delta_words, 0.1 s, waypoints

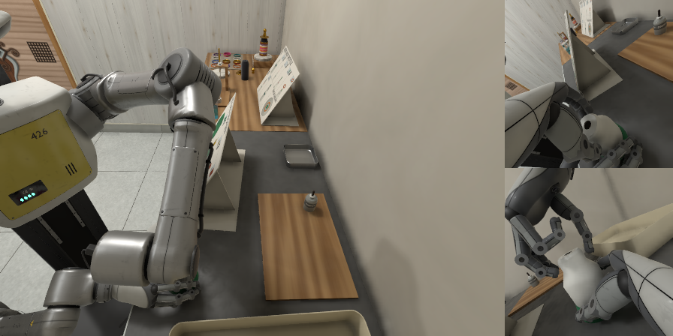R -167 635 304, 65 39 66, 74 -14 -65, 94, tips 13 18 138, 26 126 129, 7 130 132, -15 105 132. L -158 559 295, 1 100 0, 2 0 -100, 56, tips 13 -15 134, 26 -87 135, 7 -87 136, -11 -44 71. Camera 668, 3 67 75, 100 -4 0

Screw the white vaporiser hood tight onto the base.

R down 2 tipaway 0 close 14t503518498i500502499m500500500r502482501 L away 2 ccw 26 tipleft 1 close 1t500500500i500499500m500500500r500500500
